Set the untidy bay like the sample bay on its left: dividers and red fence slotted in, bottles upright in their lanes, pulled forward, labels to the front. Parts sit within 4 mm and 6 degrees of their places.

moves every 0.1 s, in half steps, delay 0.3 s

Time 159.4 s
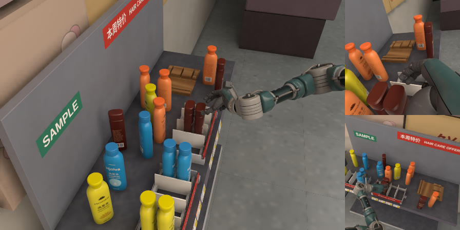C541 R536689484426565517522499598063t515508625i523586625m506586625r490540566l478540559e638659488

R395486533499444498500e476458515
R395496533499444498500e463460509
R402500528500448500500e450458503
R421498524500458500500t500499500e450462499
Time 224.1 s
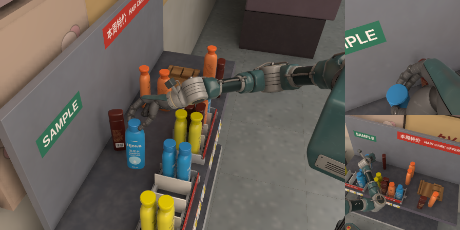C541 R476677449444565450433499574034t515523624i523573626m505571625r490543556l478542551e595659489

B519443500
B519443500
B519444500
B519445500
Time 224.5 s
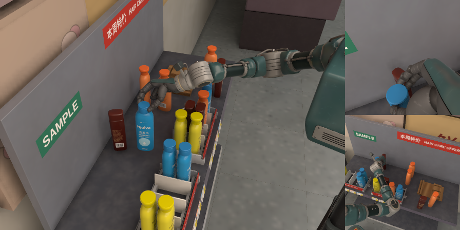C541 R483677474444565450433499574034t516523624i523573626m505571625r490543556l478542551e601659512

B518448500
B517451500
B516455500
Rt502522494m501492498 B514459500
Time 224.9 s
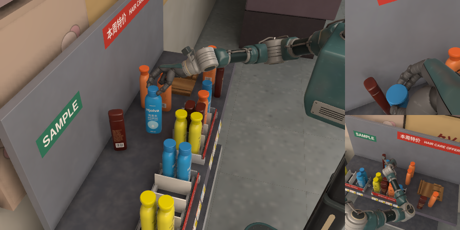C541 R489677497444565449433499574034t516523624i523573626m505571625r490543556l478542551e608659536

B512465500
B510470500
B508477500
B506483500
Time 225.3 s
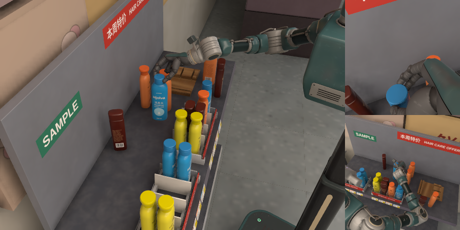C541 R494677515444565449433499574034t515523624i523573626m506572625r490543556l478542551e613659553

B504490500
hold
hold
hold
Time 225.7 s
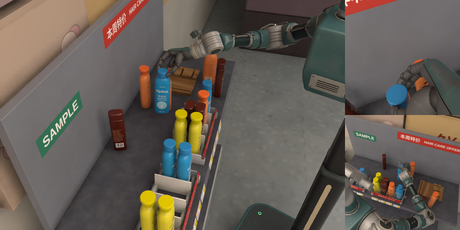C541 R496677523444565450433499574034t514523624i523573626m506572625r490543556l478542551e615659561

hold
hold
hold
hold
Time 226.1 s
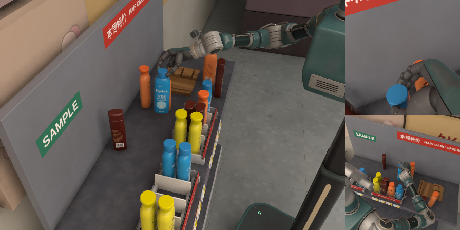C541 R496677522444565450433499574034t514523624i523573626m506572625r490543556l478542551e615659561

hold
Rt505522494m500491497
hold
hold
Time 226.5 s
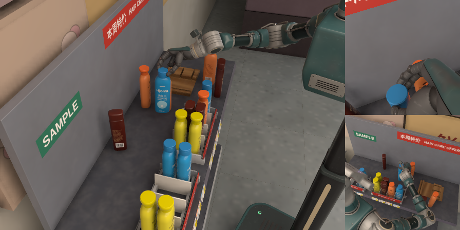C541 R496677523444565450433499574034t514523624i523573626m506572625r490543556l478542551e615659562

R506492499500492500500
R513484501500478500500
R519476504500464500500
R523472507500454500500
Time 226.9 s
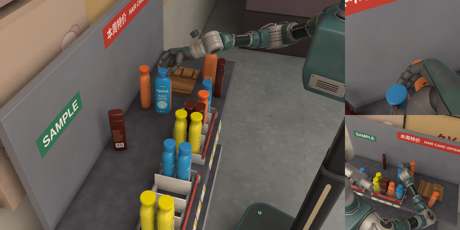C541 R497677522445565448431499573034t516523624i523573626m506571625r490543556l478542551e615658562

R525468506502448499500
R526470507502448499500e507436533
R526472507500450500500e503466517
R531480504499448498500e499492503
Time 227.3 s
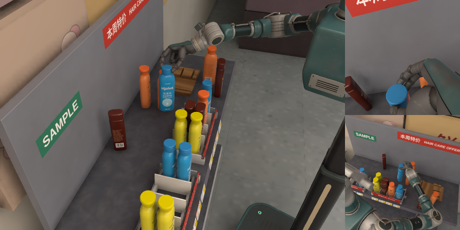C541 R502673523463566434413499549034t516523624i523573626m506571625r490543556l478542551e618645572

R538486504499442498500
R544494503497434499500
R549496502497430499500
R549496500498432501500
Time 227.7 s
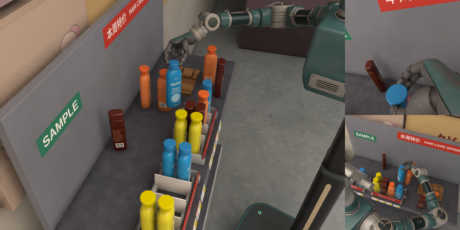C541 R509669525490566426401500514034t516523624i523573626m506571625r490543556l478542551e618642573

R549496500500434500500
R545496500500440500500t502522494
R535496499499454498500
R522498498499470498500
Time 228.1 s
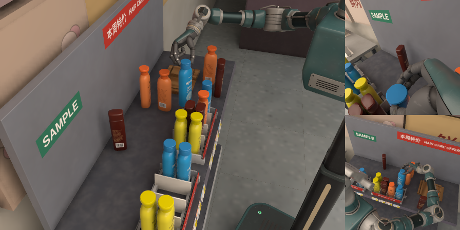C541 R520668527524565428406498467034t516523624i523573626m506571625r490543556l478542551e611643569

R512498497502484499500
R505498497502494499500
hold
hold
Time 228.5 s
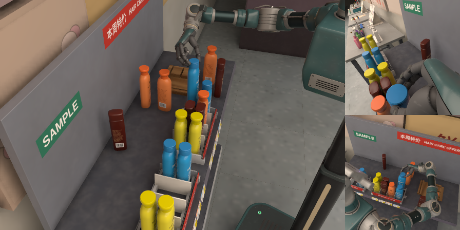C541 R525668528541565436416498445034t515523624i523573626m506571625r490543556l478542551e605642566

hold
hold
hold
R501498494
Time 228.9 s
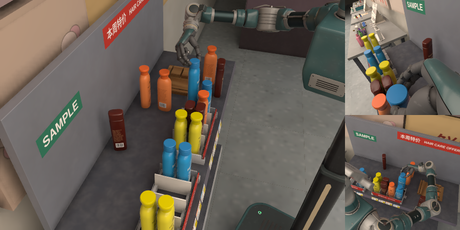C541 R525668528541565436417499445034t515523624i523573626m506571625r490543556l478542551e605642566

hold
hold
hold
R503500501
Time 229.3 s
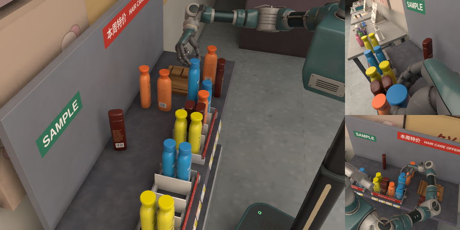C541 R525668527541565436417499445034t515523624i523573626m506571625r490543556l478542551e605642566

R505504504500502500500
R506508506500504500500
R507518503
R506544501500502500500e501514494
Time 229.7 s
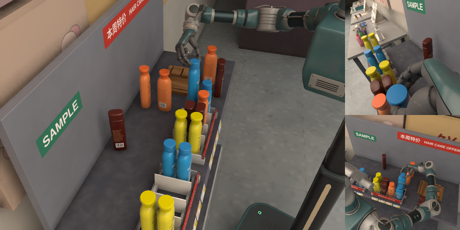C541 R526669528541565436416499445034t515523624i523573626m506571625r490543556l478542551e606642566

R502572499e494522487
R501582497e489528479
R501578494e488528477
R502556496
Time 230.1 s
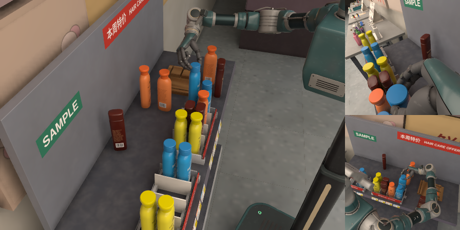C541 R526678529540565435415499447034t515523624i523573626m506571625r490543556l478542551e607645565

R502536496
R501516497
R502508496t503517496i499491498m500493498
R501502497t501506499i500497499m500498499
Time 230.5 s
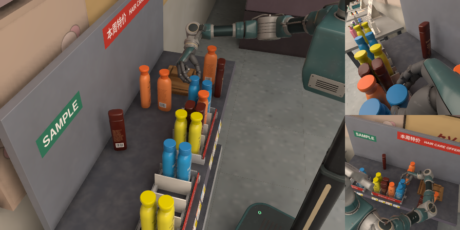C541 R526691529540565435415498447034t515523624i523573626m506572625r490543556l478542551e606650562

Rt500499500i500501500m500501500
Rt499499500i500501500m500501500
Rt499498500i499501500m500502500
Rt499498500i499502500m500502500
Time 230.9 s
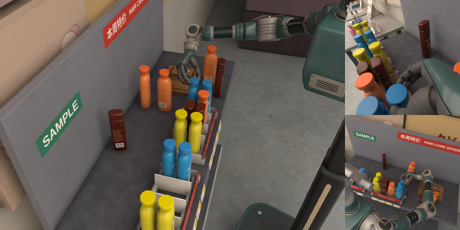C541 R526692529539565435415498447036t515522624i524574626m506573625r490543556l478542551e605650561

R502500496t499494500i500505500m500505500r500499501l500499501
Rt500493500i500505500m500505500r500499502l501498503
Rt500495500r500500505l501498505
Ri500501500r500499504
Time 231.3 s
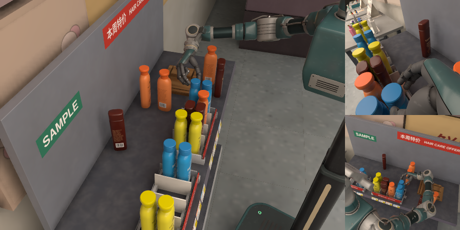C541 R526692529540565435415498447042t515519624i523577626m506575625r490542556l478541551e605650561

Rr500499507
Rl500500502
Rm500501501r500499505
Rr500500502l500500502
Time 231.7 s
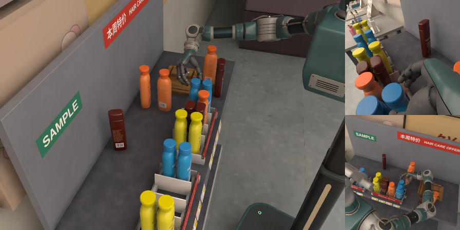C541 R526692529540565435415498447050t514514624i523580626m506579625r490541561l479539556e605650561

hold
Rl500500502
hold
Rl501500501
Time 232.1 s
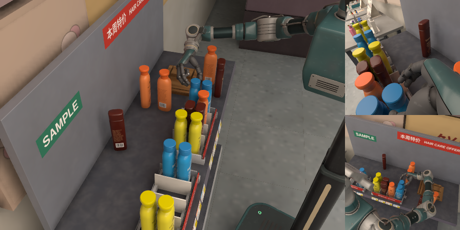C541 R526692529540565435415498447051t514514624i523580626m506580626r490540566l478539558e605650561

hold
hold
hold
hold
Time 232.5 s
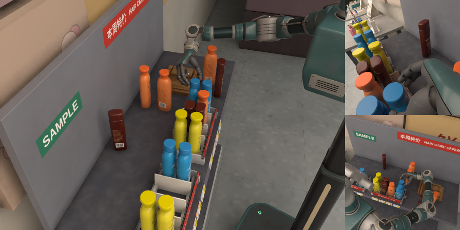C541 R526692529540565435415498447051t514514624i523580626m506580626r490540566l479539559e605650561

hold
hold
R505498490
R510498482t501503500i500497500m500497500
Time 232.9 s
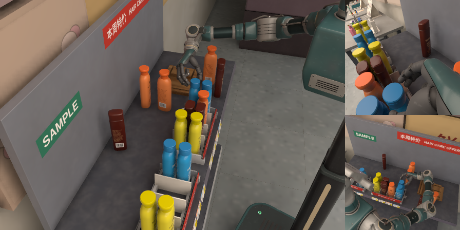C541 R526692529540565435415498447051t514514624i523580626m506580626r490540566l479539559e605650561

R509498485t501505500i500495500m500494500
Ri500495500
Rt500504500i500495500m500494500
Rt500504500i500494499m500494499
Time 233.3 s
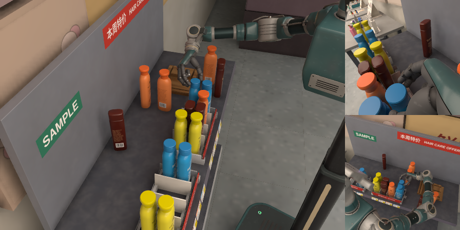C541 R528692527540565435415499447046t515516624i523577626m506577626r490540566l479539559e607651562

Ri500494499m500494499
Rt500499500i500498500m500499500
Rt500508499i500497500m500496499r500500499
Rt501517497i499493499m499493498r500500497l500500497
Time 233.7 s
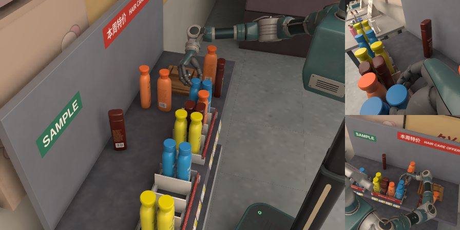C541 R527692527540565435415499447038t515519624i523572625m507572625r490540566l479539559e607651562

Rt502524494i499490497m499489496
Ri499489497r500500497
R502496499t502523494i499487497m500487496r500500497l501501498
R500492500l501501498
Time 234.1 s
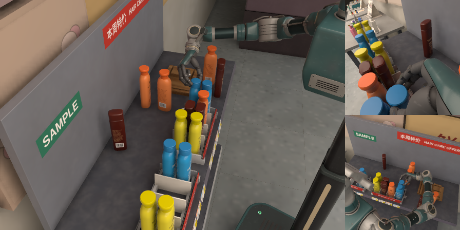C541 R527692527540565435415498447035t515521624i523572625m506571625r490540564l479539557e607651562

R501492502r500500497l501501498
R500494500r500500497l500500498
R502496499
R502496499r500501497l500500498
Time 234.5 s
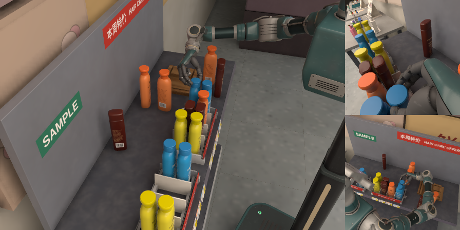C541 R527691527540565435415499447034t514521624i524571625m506571625r490540561l479540555e607651562

hold
hold
Rr500501499l500501499
hold
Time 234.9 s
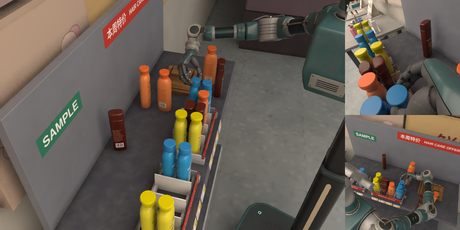C541 R528691528540565435415499447034t514521624i524571625m506571625r490541557l479540552e607651562

hold
R502498499t504523494r499501499l500501499
R503498501
R503498501
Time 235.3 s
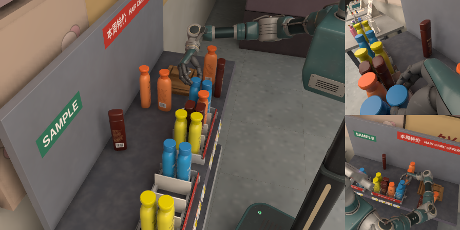C541 R528691528540565435415499447034t514521624i524571625m506571625r490542557l478541551e607651562

R503498501
hold
R502502499t502518496i499491498m500491497
R501502497t501506499i500497499m500497499
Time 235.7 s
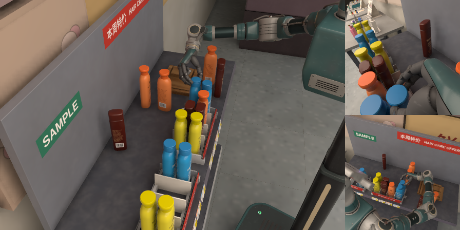C541 R528691529540565435415498447034t515521624i524571625m506571625r490542556l478542551e607651563

Rt500499500i500501500m500501500
Rt500499500i500501500m500501500
Rt500498500i500502500m500502500
Rt500498500i500502500m500502500
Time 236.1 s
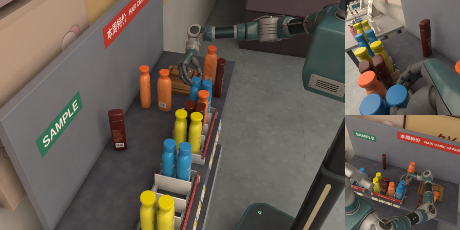C541 R528692529540565435415498447038t515520624i524572625m506572626r490542556l478542551e607651562

Rt500495500i500506500m500506500r500499502l500499501
Rt500495500i500506500m500507500r501497503l501497503
Rm500505500r500498506l501497506
Rr500499504l500499504
Rr500500503l500500502
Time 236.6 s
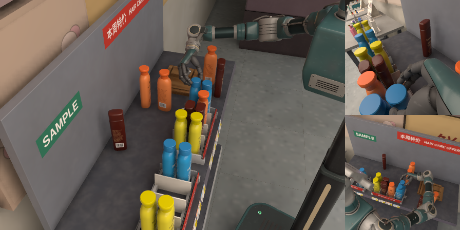C541 R528692529540565435415498447045t515516624i524577625m507576626r490542557l478542551e607651562

Rr500500502l500500502
Rr500500502
Rr500500502
Rr500500502l501500502
R499496498t500499500i500501500m500501500r500500502
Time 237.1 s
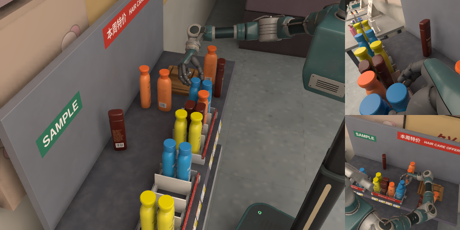C541 R528692529540565435415498447051t515514624i524580625m507580626r490540563l478539557e607651562

R495478508r500500502
R489458521t500498500i500503500m500502500l500500501
R497452540507500503500t500494500i500506500m500506500
R508460558511502507500
R528470582518502510500e530466536
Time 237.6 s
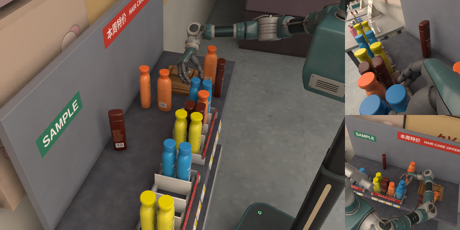C541 R527688531540565435415498447053t515513624i524581625m507581626r490540566l479539559e606649563

R541480595523502514500e545466542
R547484601526502515500
R545486602528504515500
R544486600528504515500
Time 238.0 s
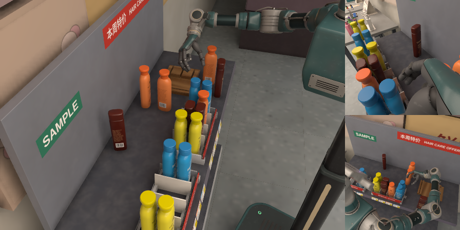C541 R531682548534575443415499448064t515508624i524586625m507586626r490540566l478539560e612642570

R544486600526502515500
R546486599526502515500
R546486599526502515500e544472522
R545488597527502514500
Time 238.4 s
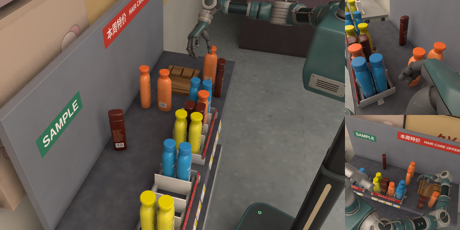C541 R540680570524588458414499450064t515507624i524586625m507586626r490540566l478539560e623638577

R541488592526504515500
R533490571521502511500
R525494551514502508500
R512496523
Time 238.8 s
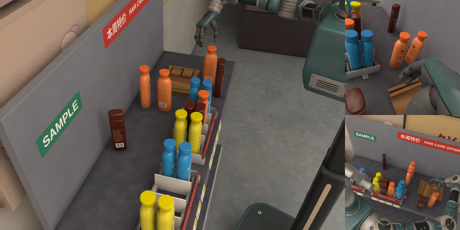C541 R548678591513596475413499451064t515507624i524586625m507586626r490540566l478539560e633633581

R505498504503500501500
hold
hold
R503514493t500504500i500497500m500497500
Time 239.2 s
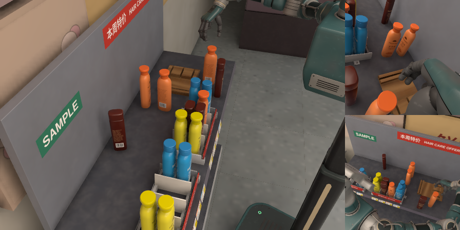C541 R551677599509598481412499452064t515507624i524586625m507586626r490540566l478539560e636632582

R505532492i500499500m500498499
R507548489t500511500i499495500m500495499r500500499l501500499
R506552487t500503500i500496500r500501500l501500500
R504544488t500507500i500495500m500496500r500500499l500500499
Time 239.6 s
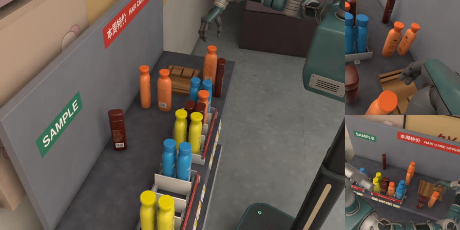C541 R551680598510598481412499452060t515510624i524585625m507584626r490540566l478539560e636633581

R502530492t499500500i500498500m500499501r500500501l500500501
R501516494t500503500i500495500m500496501
R501508494t500499500i500499500m500498500
Rt501507499i500496500m500496499r500500499l500500499
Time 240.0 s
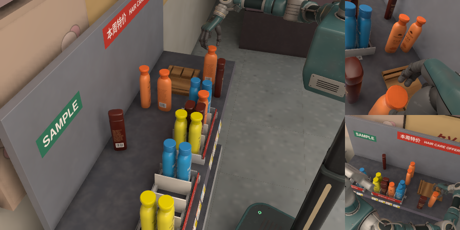C541 R552689597510598481412499452049t515516624i524580625m507580625r490540565l479539559e637637580

Rt500501500m500497500r499500500l500500499
Rt500507499i500496499m500496499r500500499
Rt500498500i500499500m500499500r500500501
Rl500500501
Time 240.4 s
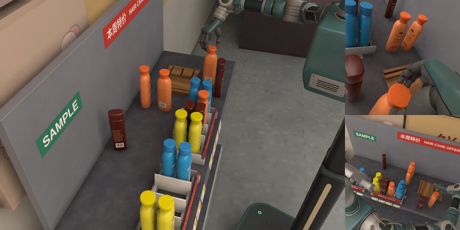C541 R552691597510598481412499452042t515519624i524576625m507576625r490540566l479539559e637638580

hold
hold
R502498499
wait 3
Rt500504500i500495500m500496500
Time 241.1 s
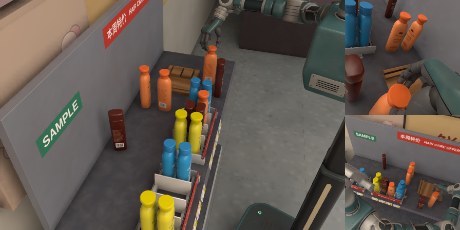C541 R552691597510598481412499452043t515518624i524576625m507576625r490540567l478539560e637638580

hold
Rt500504500i500495500m500496500
Ri500498500m500499500r500500499
Rt501512498i499494499m500496499r500500497l501500498
Rt502521495i499490497m499492497
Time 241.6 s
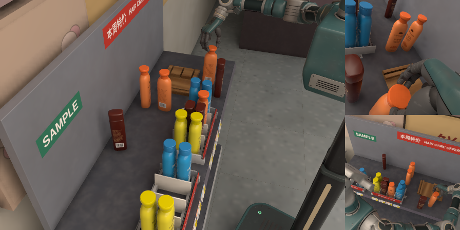C541 R552691597510598481412499452039t515519624i524573626m507573625r490540567l478539560e637638580

R501484494t502523494i498488497m499490497r500500497l501501497
R500460493501502502500t502523494i498487497m500489497r500500497l501500497e505478508
R492430484501510502500m500489497r500500497
R481408467501524502500r500500497l500500498
R474400450500534500500r500500497l500500498
R468400442500540500500
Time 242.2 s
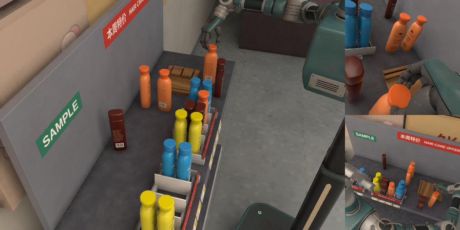C541 R552686597509598481412499453036t515521624i524572625m506572625r490540562l479539556e639634581

R466402439500542500500r500501497l500501498
R464402440499544503500
R465404437499544503500
R465408432498546501500r500501499l500501498e484460505
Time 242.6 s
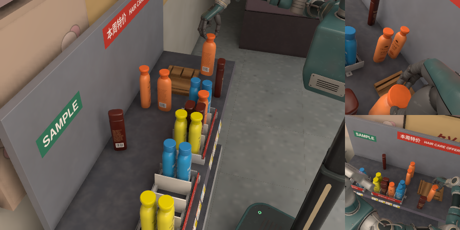C541 R546667587505598480403500476036t515521624i524572625m506572625r490540559l479539554e644628583

R458424422498546501500
R450446409498546501500
R444472400498546501500r499501499l500501499
R442486397500544500500
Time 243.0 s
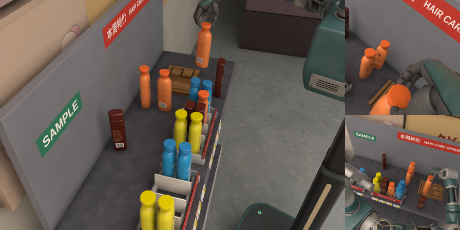C541 R539648574498598479400499507036t515521624i524572625m506572625r490541557l478541552e642620584

R442496397500544500500
R443500394498544501500e401492470
R445512398499544503500e397496461
R449526400499544503500e396500452
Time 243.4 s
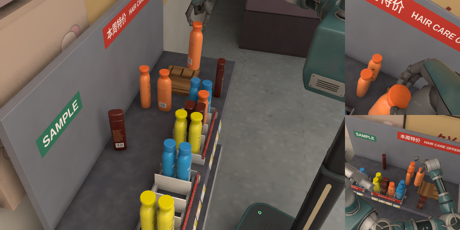C541 R527644554492598481407500538036t515521624i524572625m506572625r490542556l478542551e625618581

R451544403500544500500
R453554409500544500500
R464560412498542501500
R480560416499540503500
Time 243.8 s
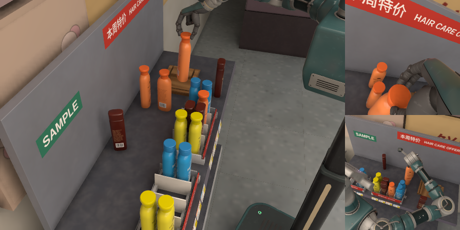C541 R516648534486598484424500565036t515521624i524572625m506572625r490542556l478542551e604619572

R511552424501532502500
R548538437500522500500e479520473
R566524454500510500500e496494498
R564512474500504500500e506486510
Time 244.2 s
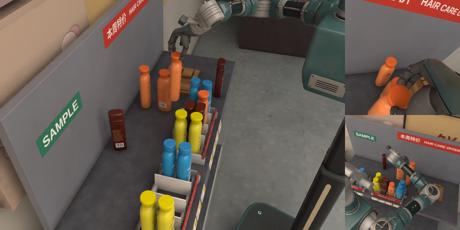C541 R509661517482598489446500584036t515521624i524572625m506572625r490542556l478542551e588626558

R544504487t501522494r500501499e510494512
R520500494e506498506
hold
hold
